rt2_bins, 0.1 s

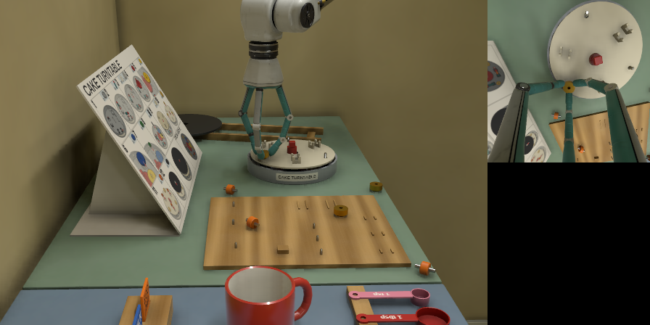R 434 -493 55, 0 0 -100, -38 93 0, 20, tips 0 -16 199, 14 8 199, -14 9 199. Base. Camera 910 558 459, -36 -87 -35, -92 38 -1

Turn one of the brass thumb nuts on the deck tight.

0 128 128 128 128 128 83 247 128 128 128 128 128 128 128 128 128 128 128 128
